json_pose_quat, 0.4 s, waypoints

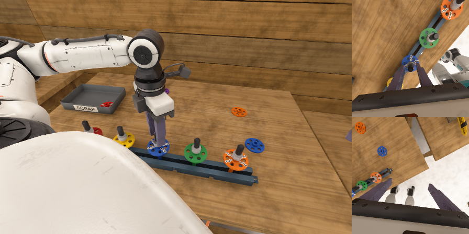R 503 -70 293, 0 0 -100, 0 -100 0, 128. L 296 346 142, 0 0 -100, -16 -99 0, 40. Base. Head 49 42. Camera 125 63 514, 49 56 -67, 75 -66 0
{"right": {"position": [0.503, -0.070, 0.293], "rotation": [0.000, -1.000, 0.000, -0.001], "gripper": 0.128}, "left": {"position": [0.296, 0.346, 0.142], "rotation": [0.001, 0.997, -0.081, -0.001], "gripper": 0.040}, "base": [0.000, 0.000, 0.000], "head": [0.854, 0.733]}

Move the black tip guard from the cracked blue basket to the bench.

{"left": {"position": [0.296, 0.345, 0.145], "rotation": [0.001, 0.997, -0.080, 0.000], "gripper": 0.000}}
